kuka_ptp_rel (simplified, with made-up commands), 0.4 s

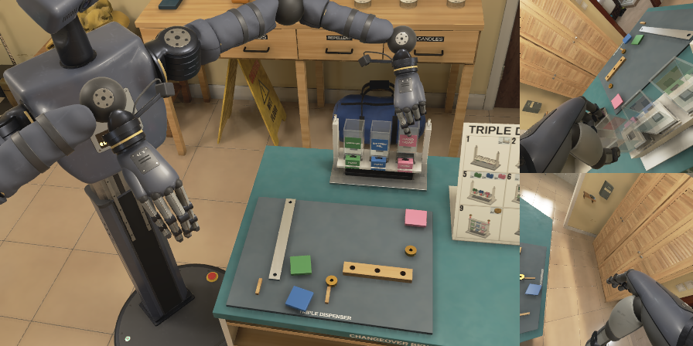R joints 112 30 -79 112 -101 98 -100, 484 -58 445, 0 0 -100, 100 0 0, 96, tips 15 -12 123, 21 106 124, 4 106 125, -13 107 122, -28 104 102. L joints 72 89 -87 63 136 -61 -99, 450 644 184, 20 15 -97, -61 79 0, 29, tips 15 -16 125, 15 -75 125, 6 -45 63, -10 -43 56, -22 -42 51. Torso joints 835. Base. Camera 1115 -274 1123, -60 39 -70, 63 77 -12

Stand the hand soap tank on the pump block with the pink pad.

L: PTP_REL {A1 -0.26, A2 -0.13, A3 -0.13, A4 -0.01, A5 0.25, A6 0.33, A7 -0.19}
L: GRIP(14.0)
L: SET_thumb({thumb_x 0.0, thumb_y -1.0, thumb_z -0.4})
L: SET_index({index_x 0.1, index_y 0.9, index_z 0.2})
